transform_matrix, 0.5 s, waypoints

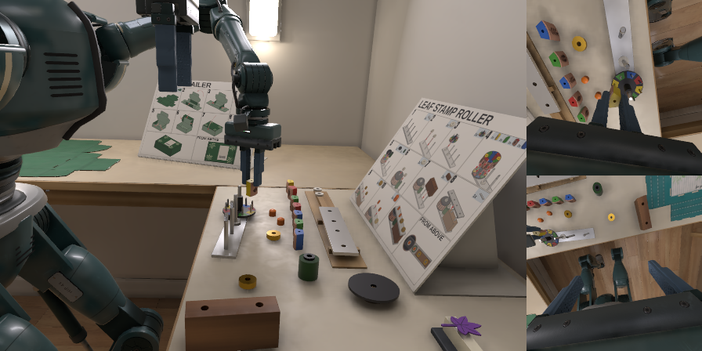R 317 -153 305, 0 0 -100, 0 -100 0, 110. L 425 101 92, 1 0 -100, -87 49 -1, 17. Base. Camera 410 -676 328, 5 96 -28, 100 -4 3
right matrix: 1.000 0.000 0.000 0.317 0.000 -1.000 0.000 -0.153 0.000 0.000 -1.000 0.305; gripper: 0.110
left matrix: -0.495 -0.869 0.008 0.425 -0.869 0.495 -0.002 0.101 -0.003 -0.008 -1.000 0.092; gripper: 0.017
base: 0.000 0.000 0.000

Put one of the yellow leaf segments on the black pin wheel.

right matrix: 1.000 -0.001 0.000 0.317 -0.001 -1.000 0.000 -0.153 0.000 0.000 -1.000 0.305
left matrix: -0.502 -0.865 0.008 0.426 -0.865 0.502 -0.002 0.101 -0.003 -0.008 -1.000 0.083; gripper: 0.015
